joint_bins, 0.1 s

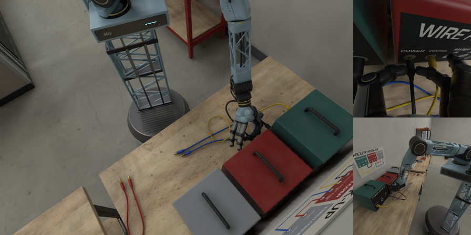R joints -59 76 -14 91 62 -26 66, 692 491 938, 71 2 -70, 23 -95 20, 17, tips 0 -23 159, 30 94 177, 0 17 161, -30 95 176. Torso joints 835. Base. Camera 1019 143 1952, -47 1 -88, 22 97 -11

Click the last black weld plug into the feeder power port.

128 128 128 128 128 128 128 40 128 126 128 128 128 128 128 129 128 128 128 128 128 128 128 128
